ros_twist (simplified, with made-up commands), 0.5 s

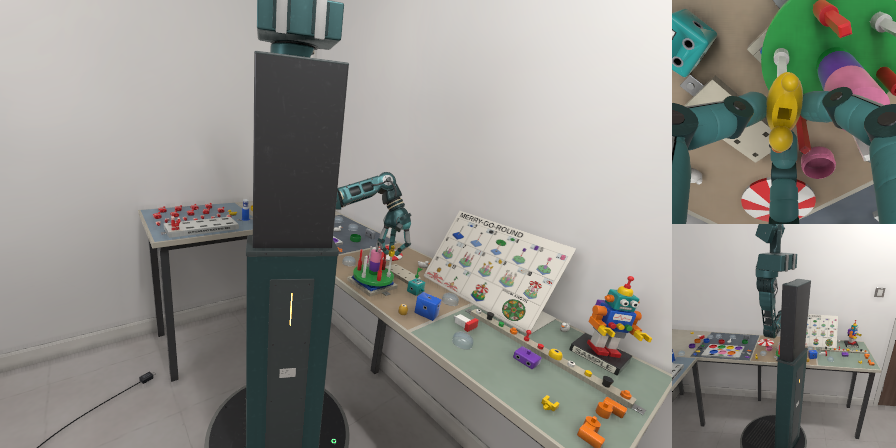R 81 -378 944, 2 1 -100, 75 66 3, 21, tips 0 -20 151, 17 10 152, -14 8 150. Base. Camera -943 82 1391, 92 -22 -32, -20 -98 9

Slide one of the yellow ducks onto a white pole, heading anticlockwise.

twist: {linear: {x: -0.002, y: -0.001, z: -0.012}, angular: {x: 0.00, y: 0.00, z: 0.00}}
gripper: {position: 0.006}
thumb: {thumb_x: 0.000, thumb_y: 0.000, thumb_z: 0.000}
index: {index_x: 0.000, index_y: 0.000, index_z: 0.000}
middle: {middle_x: 0.000, middle_y: 0.000, middle_z: 0.000}
cmd_vel: {linear: {x: 0.000, y: 0.000}, angular: {z: 0.000}}
